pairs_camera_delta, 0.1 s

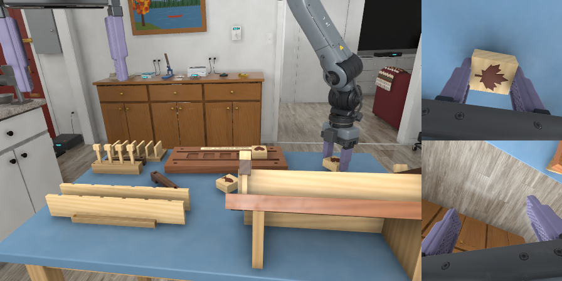R -162 -79 317, 5 93 37, 89 -21 41, 94. L 388 67 823, 5 93 38, 39 33 -86, 53. Base. Camera 1263, -5 -93 -37

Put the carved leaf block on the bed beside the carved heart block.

R: position x=+0 y=+0 z=+0 | L: position x=-35 y=-27 z=+3 rotation rx=+0.2 ry=+3.2 rz=+1.3 grip=-10 | base forward=+0 left=+0 turn_left=+0.0
